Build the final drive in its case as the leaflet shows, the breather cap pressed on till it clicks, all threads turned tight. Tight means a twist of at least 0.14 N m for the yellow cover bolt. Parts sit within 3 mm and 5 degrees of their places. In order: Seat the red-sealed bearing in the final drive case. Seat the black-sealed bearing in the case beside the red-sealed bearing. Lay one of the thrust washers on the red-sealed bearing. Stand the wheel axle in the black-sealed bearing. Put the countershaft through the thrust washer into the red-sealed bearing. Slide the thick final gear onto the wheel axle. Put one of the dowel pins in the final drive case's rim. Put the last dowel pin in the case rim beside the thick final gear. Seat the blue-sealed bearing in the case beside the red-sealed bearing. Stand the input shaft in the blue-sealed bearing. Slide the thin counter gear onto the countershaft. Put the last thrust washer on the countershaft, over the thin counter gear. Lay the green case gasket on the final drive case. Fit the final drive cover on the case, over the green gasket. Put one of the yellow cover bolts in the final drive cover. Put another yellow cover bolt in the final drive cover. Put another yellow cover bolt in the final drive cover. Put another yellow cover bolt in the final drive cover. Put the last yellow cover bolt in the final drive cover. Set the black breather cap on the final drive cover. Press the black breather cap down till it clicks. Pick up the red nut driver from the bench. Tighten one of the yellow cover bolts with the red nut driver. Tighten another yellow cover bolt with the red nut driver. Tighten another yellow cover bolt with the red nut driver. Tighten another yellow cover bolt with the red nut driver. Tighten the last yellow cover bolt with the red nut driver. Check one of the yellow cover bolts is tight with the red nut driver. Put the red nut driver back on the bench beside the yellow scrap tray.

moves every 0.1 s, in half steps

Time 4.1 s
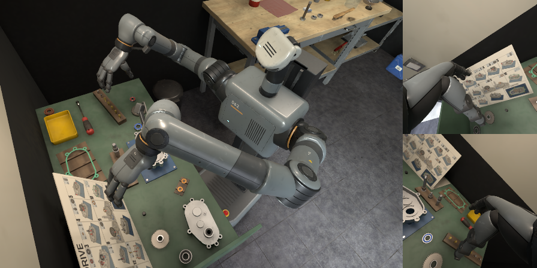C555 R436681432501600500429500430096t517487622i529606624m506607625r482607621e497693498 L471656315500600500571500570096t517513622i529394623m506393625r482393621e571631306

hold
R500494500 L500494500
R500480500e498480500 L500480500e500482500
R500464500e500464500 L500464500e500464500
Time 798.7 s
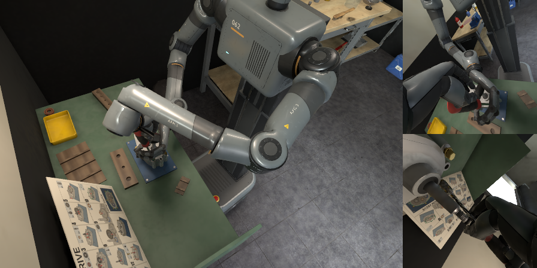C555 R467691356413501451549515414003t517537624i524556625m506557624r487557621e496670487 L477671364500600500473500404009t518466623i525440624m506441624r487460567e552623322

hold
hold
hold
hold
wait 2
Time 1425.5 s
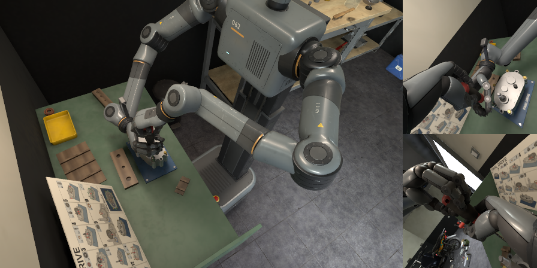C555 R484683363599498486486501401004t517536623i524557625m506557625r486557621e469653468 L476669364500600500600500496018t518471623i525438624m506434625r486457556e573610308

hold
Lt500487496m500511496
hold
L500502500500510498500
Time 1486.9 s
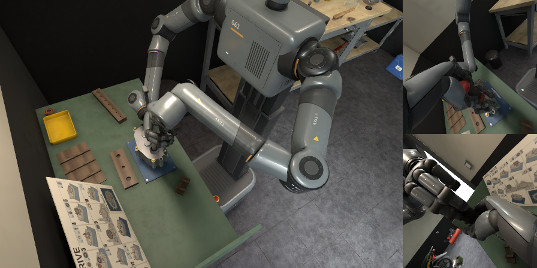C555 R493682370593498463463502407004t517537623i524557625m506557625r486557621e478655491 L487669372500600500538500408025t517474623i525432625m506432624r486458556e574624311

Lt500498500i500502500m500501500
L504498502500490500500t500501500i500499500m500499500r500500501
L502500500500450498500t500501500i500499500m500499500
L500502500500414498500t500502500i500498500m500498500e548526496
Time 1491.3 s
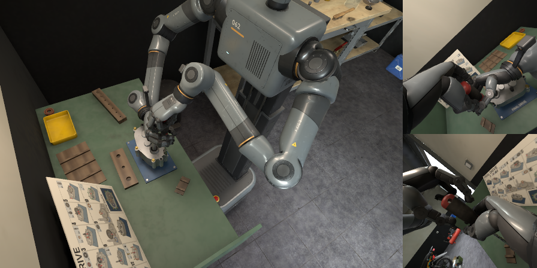C555 R494682370593499463463502407004t517537623i524557625m506557625r486557621e478655491 L487669373500600500589500546040t517482624i526425625m506425625r487460567e571643321

L500500500t500488500i499513500m500512500
Lt500488500i499513500m500512500
Lt500489500i500504500
Lt501496499i500503499m500501499
Lt501490497i500504498m500502498r500500498
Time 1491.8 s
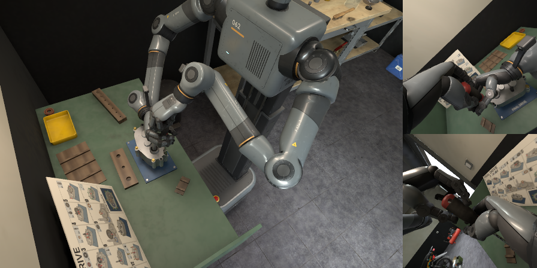C555 R494682370593499463463502407004t517537623i524557625m506557625r486557621e478655491 L487669373500600500589500546026t516476625i525433626m506433626r487460567e571643320

Lt502486495i499508497m500506496r500500497
Lm500506497
Lt502485497i499510498m500508498r500500497
L500500500500502500500i499509498m500507498r500500497
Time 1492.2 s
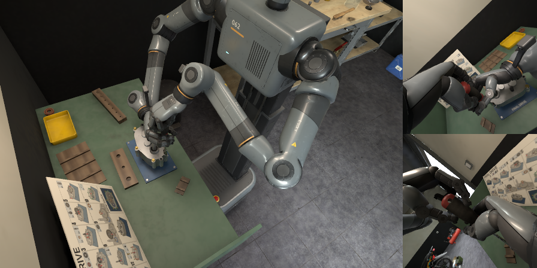C555 R494682370593499463463502407004t517537623i524557625m506557625r486557621e478655491 L487669373500600500589500546025t517475623i525434625m506433624r487460564e571643321

hold
L500500500500502500500r500500497
L500500500500502500500
L500500500500504500500
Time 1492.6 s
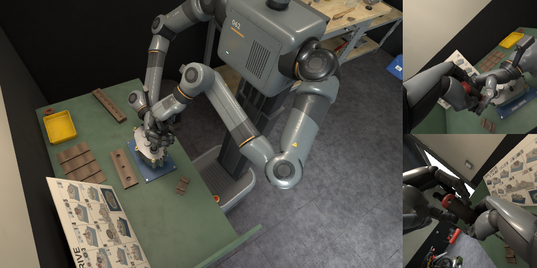C555 R494682370593499463463502407004t517537623i524557625m506557625r486557621e478655491 L487669373500600500590500544025t517476624i525435625m506433625r487460560e571643320

L500500500500534500500r500499497
L502500500500578500500
L504500498500602500500
L502500496502608500500
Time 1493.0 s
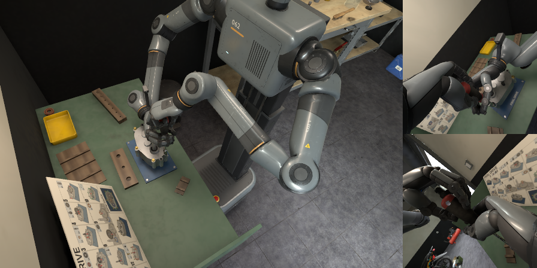C555 R494682370593499463463501407004t517537623i524557625m506557625r486557621e478655491 L487669373501600499600499497025t517476624i525434625m506433625r487459557e580637314

L500500498502608500500r500499499
L498500500502606500500
L498502500502604500500
L498500500502602500500
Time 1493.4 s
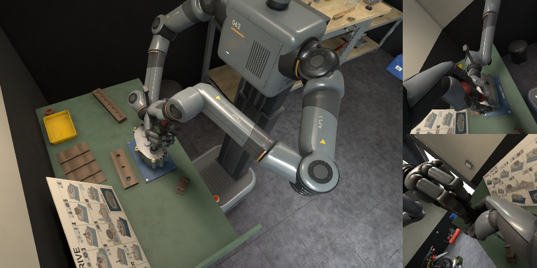C555 R494682370593499463463502407004t517537623i524557625m506557625r486557621e478655491 L488669373501600499575499434025t517476624i525435625m506434625r486458556e579625310

L500500500502582500500
Ri500500499 L500500500502542498500
Lt500492498i500504499m500503499
Lt501500500i500500501m500501500
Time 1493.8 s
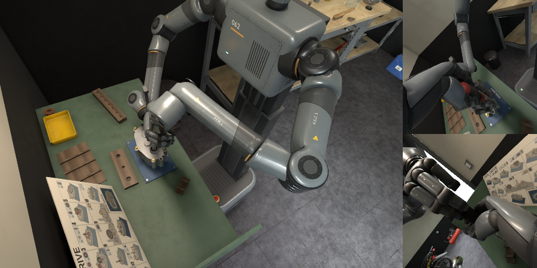C555 R493682370593498463463502407004t517537623i524557624m506557625r486557621e478655491 L487669373501600500536500407025t517476624i525434625m506433625r486458556e573623311

Lt500501500i500499500m500499500
Lt500501500i500498500m500498500
Lt500502500i500498499m500497500
Lt500502500i500497500m500497500
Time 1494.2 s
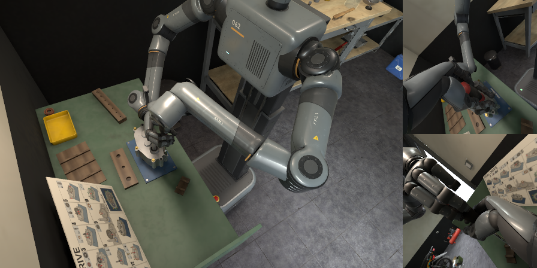C555 R494682370593499463463502407004t517537623i524557624m506557625r486557621e478655491 L488669373501600500537500407030t517478624i525432625m506431625r486458556e573623311

Lt500507500i501491500m500493500r500501504
Lt500504500i501492500r500502506
Lr500502508
Li500499500
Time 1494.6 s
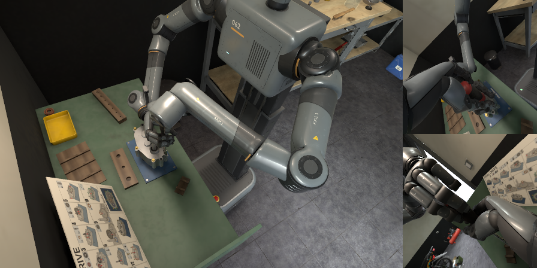C555 R494682370593499463463502407004t517537623i524557624m506557625r486557621e478655491 L488669373501600500537500407042t517483624i526424625m506425625r487460562e573623311

L500500500500480500500t500499500r500500504
L500500498500438500500i500501500
L502500500500408500500r500500502e552532496
L504498502500398502500e546556507
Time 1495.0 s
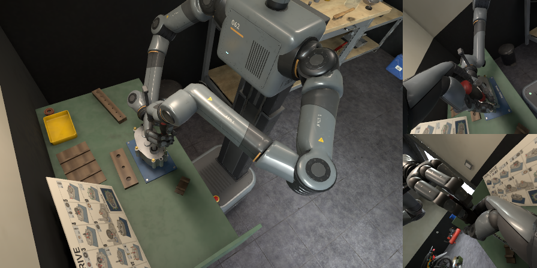C555 R493682370593498463463502407004t517537623i524557624m506557625r486557621e478655491 L487669372502600500570499428041t517482624i526425625m506424625r487460566e580626310

L502498502500394502500
L498498502498392502500
L496500502498390502500
L496500502498390502500
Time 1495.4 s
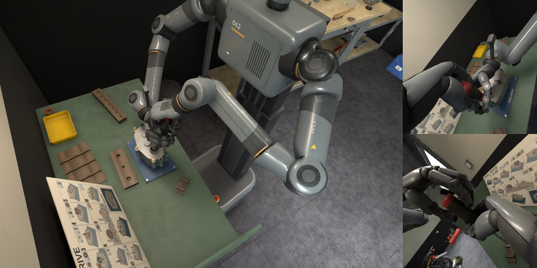C555 R494682370593499463463502407004t517537623i524557624m506557625r486557621e478655491 L488669373501600501600499501041t517482624i526425625m506424625r487460567e580638315

L498498502498404502500e437534539
L500498502498444502500
hold
L502500498
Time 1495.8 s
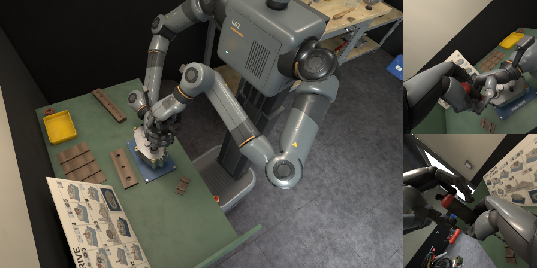C555 R493682370593499463463501407004t517537623i524557624m506557625r486557621e478655491 L487669373500600501589500545041t517482624i526425625m506424625r487460567e571643320

hold
hold
Lt500498500i500503500m500502500
L498500502t500494500i499507500m500507500
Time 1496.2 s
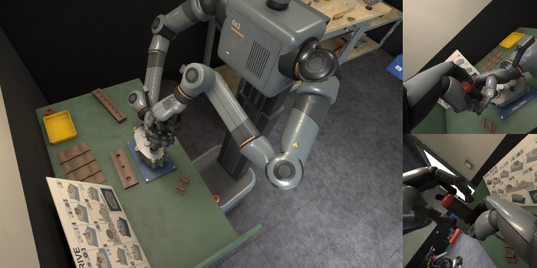C555 R494682370593499463463502407004t517537623i524557624m506557625r486557621e478655491 L487669373500600500590500545040t517482624i526425625m506425625r487460567e571643320

L498500502500502500500m500506500
L500500500500504500500t500494500i499507500m500506500
L500500498500504500500t500495500m500505500
L500500500500510500500t500498499i500503499m500501499
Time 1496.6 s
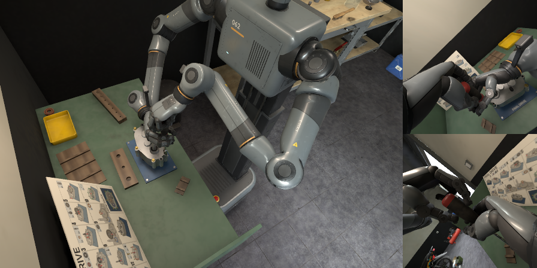C555 R494682370593499463463502407004t517537623i524557624m506557625r486557621e478655491 L487669373500600500590500543027t517475624i525433625m506432625r487460567e572642320

L500502500500546498500t500494499i500505499m500502499r500500499
L502502500500586498500t500490497i499506498m500504498r500500497e555456458
L504500498502604500500t501488497i499507498m500505498
L502500496502606500500t501487497m500505498r500500497
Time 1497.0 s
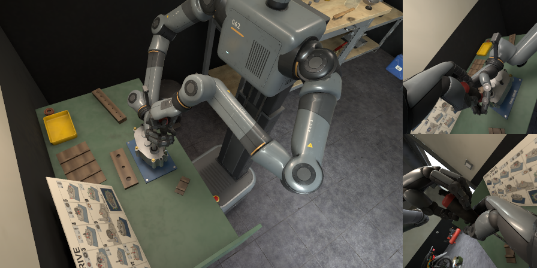C555 R494682370593499463463502407004t517537623i524557624m506557625r486557621e478655491 L487669373501600499600499490024t517474623i525434625m506433624r487460564e580635313

L500498498502604500500t501488497r500500497
L498498500502602500500t501491498i500505499m500504499
L498500500502602500500t500496500i500502500m500501500r500500501
L498498500502598500500t500501500i500499500m500499500
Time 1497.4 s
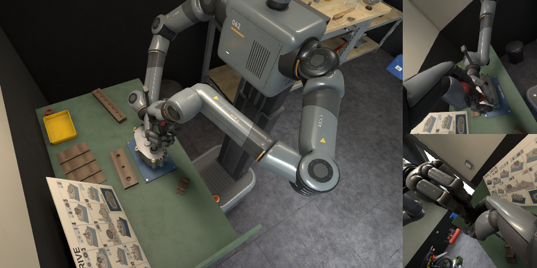C555 R494682370593499463463502407004t517537623i524557624m506557625r486557621e478655491 L487669373500600499564499424024t517474623i525434625m506433624r487460562e579623310

L500498500504568500500t500501500i500499500m500499500
Lt500502500i500498500m500498500
L502500500500472498500t500502500i500498500m500497500
L502500500498424498500t500505500i501494500m500495500e541514493
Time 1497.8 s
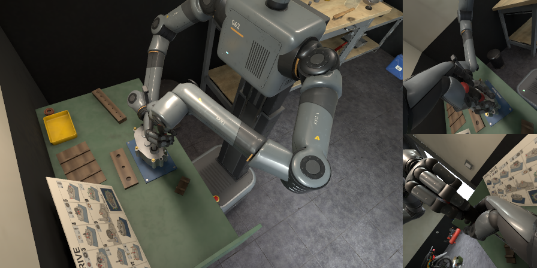C555 R493682370593498463463502407004t517537623i524557624m506557625r486557621e478655491 L487669373501600500547500412028t517476624i525432625m506431624r487460564e575622310

L504500502500400500500t500506500i501493500m500494500r500500502e548544502
L502498504500394502500t500498500i500500499m500500501r500500503
L500498502500392502500t500493500i499506500m500504501
L498500502500392502500t500493500i500505500
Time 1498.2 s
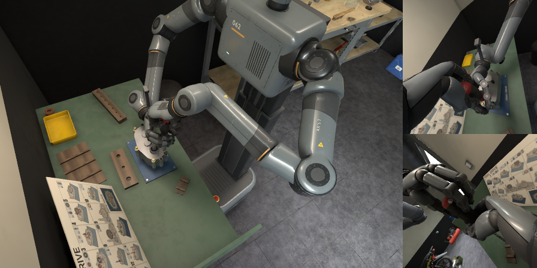C555 R494682370593499463463502407004t517537623i524557624m506557625r486557621e478655491 L488669373501600500595499470031t517477624i526430624m506428625r487460566e582632312

L496500502498392502500t500494500i500504500m500506500
L498500502498394502500t500496499i500501499m500502499
L500500502498424502500t501491498i500504499m500503498r500500498
L500500502t502487496i500506498m500505497r500500497
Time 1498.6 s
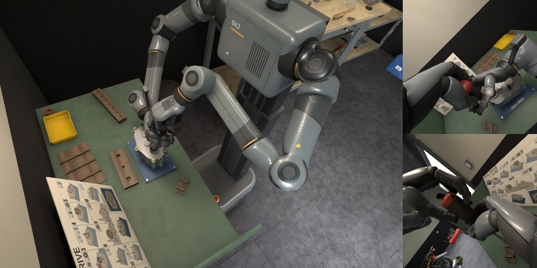C555 R493682370593499463463502407004t517537623i524557624m506557625r486557621e478655491 L487669373500600501592499540027t516475624i526431624m506431625r487460566e573643319

L500500500498526500500t502487497
L502500498500576500500t501490498m500505499r500500497
L504500496502600500500t501491498r500500497
L502500498502606500500t500490498m500505499
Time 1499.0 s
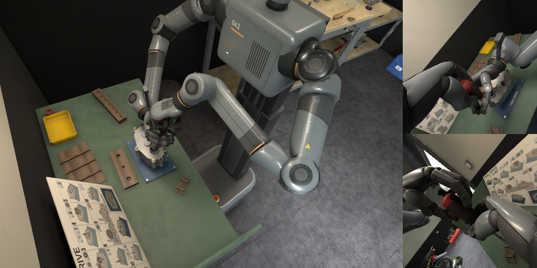C555 R494682370593499463463502407004t517537623i524557624m506557625r486557621e478655491 L487669373501600500600499497025t517473623i526431624m506432624r487460562e580637314

L500500500500608500500t501488497i499507499m500505498r500500497
L498500500502608500500t501489497
L498500500502606500500t500495499i500503499m500502499r500500499
L498498500502604500500t500501500i500500499m500499500r500500502
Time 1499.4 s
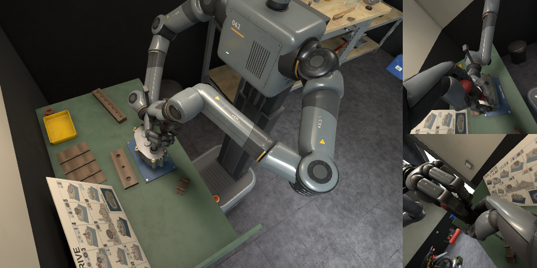C555 R494682370593499463463502407004t517537623i524557624m506557625r486557621e478655491 L487669373500600499567499426025t517474623i525432624m506432624r487460560e579625310

L500498500502576500500t500501500i500499500r500500502
L500498500502534500500t500502500i500498500m500498500
L500500500500478498500t500502500i500497500m500497500
L502500502500428498500t500504500i500496500m500496500e541512493
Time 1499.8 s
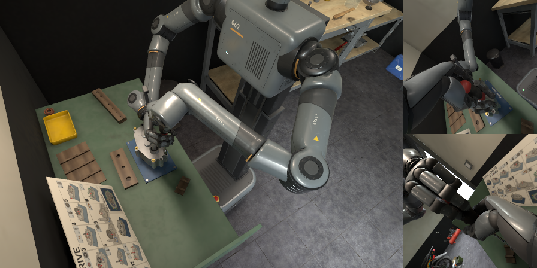C555 R493682370593498463463502407004t517537623i524557624m506557625r486557621e478655491 L487669373501600499546499411030t517476623i526429624m506430624r487460562e575624310

L504500502500402500500t500506500i500495500m500495500r500500502e552544502
L504498502500394502500t500501500i500499500m500499500r500500505
L500500502500392502500t500495500i500505500m500505500
L498500502500392502500t500494500i499509500m500505500
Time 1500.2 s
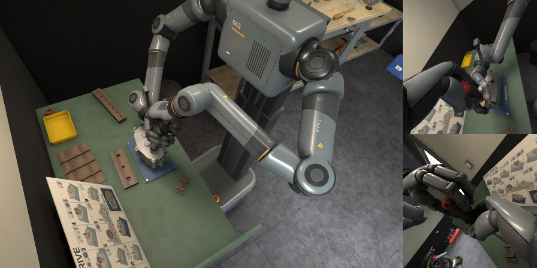C555 R494682370593499463463502407004t517537623i524557624m506557625r486557621e478655491 L488669373502600500595498468034t517478623i526427624m506427624r487460566e582633312

L496500504500392502500t500495500i499505500m500505500
L498498502498392502500t500501500i500499500m500505500
L500498502498420502500t501497499i500499500m500501500
Lt501491498i500503499m500502499r500500498
